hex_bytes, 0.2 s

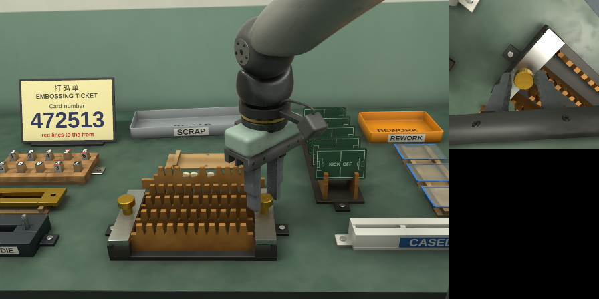R 46 374 558, 0 100 0, -74 0 -68, 33. Camera 1239, -1 47 88, 100 3 0

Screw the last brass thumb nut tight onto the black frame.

800800800805800307B41
